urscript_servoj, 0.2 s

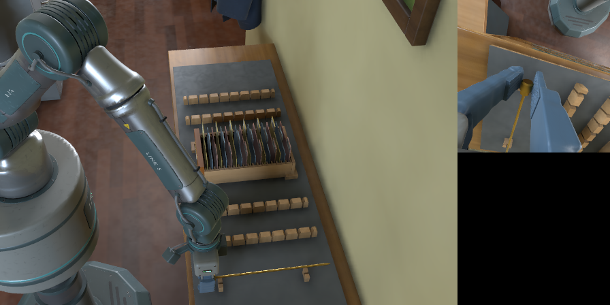R joints 43 36 111 0 34 -36, 406 -346 52, -1 1 -100, 13 99 1, 18. Torso joints 221. Base. Camera 305 -898 1041, 18 66 -73, 97 -26 1
servoj([0.7461, 0.6272, 1.9296, 0.0044, 0.5921, -0.6232])
rq_move(203)
set_torso([0.221])
set_base([0.000, 0.000, 0.0000])

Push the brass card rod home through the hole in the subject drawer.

servoj([0.7475, 0.6159, 1.9262, 0.0055, 0.6079, -0.6251])
rq_move(255)
